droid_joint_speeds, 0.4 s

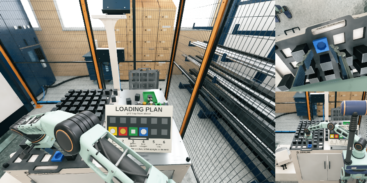R joints -55 65 16 51 -25 63 74, 387 590 56, 14 0 -99, 3 100 0, 65. Torso joints 450. Base. Camera 9 131 708, 84 -4 -54, -5 -100 0

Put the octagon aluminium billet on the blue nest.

[0.24, -0.24, -0.06, 0.16, 0.02, 0.06, -0.12, 0.62, 0.000, 0.000, 0.000, 0.000]
